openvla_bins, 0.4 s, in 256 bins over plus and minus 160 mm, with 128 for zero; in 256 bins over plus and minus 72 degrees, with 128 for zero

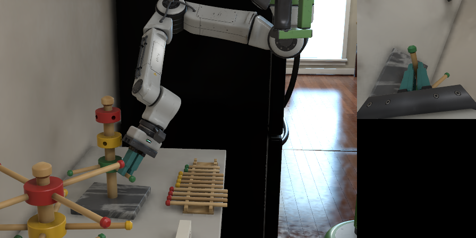R -149 149 1431, -49 87 -8, -68 -44 -58, 11. Base. Camera 671, -1 -96 -28

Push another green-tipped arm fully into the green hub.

125 126 134 128 128 128 0 128 128 128
